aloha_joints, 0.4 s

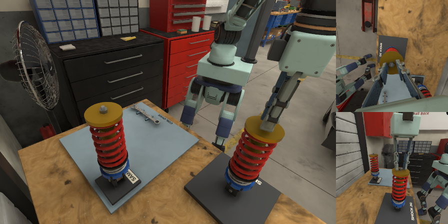R joints -31 44 -19 55 13 83 104, 606 236 323, 0 1 -100, 100 4 0, 29. Torso joints 404. Base. Camera 993 166 552, -73 -35 -59, -47 88 5
[-0.540, 0.769, -0.323, 0.959, 0.232, 1.443, 1.807, 0.21, 0.404, 0.000, 0.000, 0.000]

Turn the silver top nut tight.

[-0.465, 0.765, -0.173, 0.945, 0.133, 1.441, 0.908, 0.21, 0.404, 0.000, 0.000, 0.000]
